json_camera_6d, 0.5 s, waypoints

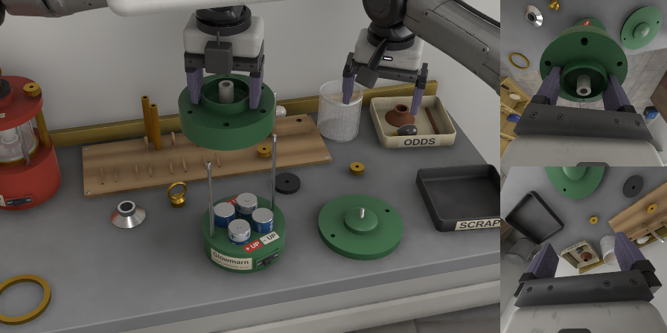R 207 -109 1040, 1 76 65, -96 -18 22, 94. L -32 -101 894, 1 76 65, 99 10 -12, 69. Base. Camera 786, 0 -76 -65
{"right": {"position": [0.207, -0.109, 1.040], "rotation": [-0.285, 0.626, -0.726, -0.959, -0.182, 0.219], "gripper": 0.094}, "left": {"position": [-0.032, -0.101, 0.894], "rotation": [0.155, -0.645, 0.748, 0.988, 0.096, -0.122], "gripper": 0.069}, "base": [0.000, 0.000, 0.000]}

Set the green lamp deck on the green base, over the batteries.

{"right": {"position": [0.206, -0.109, 1.040], "rotation": [-0.285, 0.625, -0.726, -0.959, -0.183, 0.218], "gripper": 0.094}, "left": {"position": [-0.012, -0.070, 0.907], "rotation": [0.113, -0.649, 0.752, 0.994, 0.064, -0.093], "gripper": 0.063}, "base": [0.000, 0.000, 0.000]}
